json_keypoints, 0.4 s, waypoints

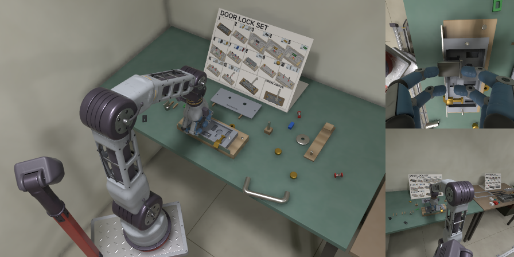R 590 -255 69, 1 0 -100, 68 -73 1, 37, tips 18 -26 132, 18 28 131, -18 14 128, -18 -14 128. Base. Camera -295 -185 1143, 64 -3 -77, -17 -98 -10
{"arm": {"points": [589.6, -254.8, 188.9, 570.8, -233.9, 68.8, 609.9, -276.0, 69.1], "thumb": [18.4, -25.9, 132.4], "index": [18.4, 27.5, 131.2], "middle": [-18.4, 14.4, 127.5], "ring": [-18.4, -14.2, 127.7]}, "base": [0.0, 0.0, 0.000]}

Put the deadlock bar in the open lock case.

{"arm": {"points": [590.3, -254.5, 186.9, 575.8, -239.4, 66.8, 604.9, -270.5, 67.0], "thumb": [18.4, -17.6, 128.8], "index": [18.4, 15.2, 126.6], "middle": [-18.4, 14.2, 127.4], "ring": [-18.4, -14.0, 127.6]}, "base": [-0.2, 0.0, 0.000]}
